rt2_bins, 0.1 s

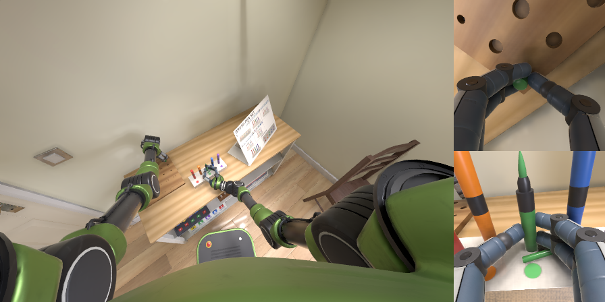R 542 49 64, 88 46 -11, 46 -89 0, 8, tips 0 -13 144, 12 12 146, -12 12 146. L 677 345 43, 0 -16 -99, 47 87 -14, 1, tips 0 7 145, 12 -6 145, -12 -16 148. Base. Camera 104 -10 939, 53 -8 -84, -15 -99 0

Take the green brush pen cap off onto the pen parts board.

0 128 128 128 128 128 128 255 128 128 128 128 128 128 128 128 128 128 128 127 128 128 128 255 128 128 128 128 128 128 128 128 128 128 128 128
